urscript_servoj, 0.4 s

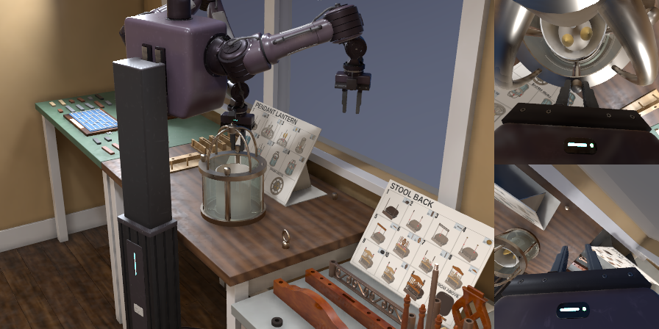R joints 126 52 -129 96 -78 20 101, 500 -333 367, 0 0 -100, 45 -89 0, 32. L joints 116 -6 -133 119 -39 4 -128, 307 -2 204, 0 0 -100, -44 90 0, 22. Torso joints 930. Base. Camera -1202 -1419 990, 68 62 -38, 67 -74 0
servoj([2.1993, 0.9157, -2.2548, 1.6730, -1.3693, 0.3463, 1.7644]) # right
rq_move(181) # right
servoj([2.0278, -0.1093, -2.3252, 2.0712, -0.6744, 0.0646, -2.2283]) # left
rq_move(204) # left
set_torso([0.930])
set_base([0.000, 0.000, 0.0000])

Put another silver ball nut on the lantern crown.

servoj([2.1980, 0.9148, -2.2548, 1.6731, -1.3685, 0.3459, 1.7656]) # right
servoj([2.0097, -0.0987, -2.3151, 2.0659, -0.6962, 0.0608, -2.1707]) # left
rq_move(169) # left
set_base([0.000, 0.000, 0.0005])
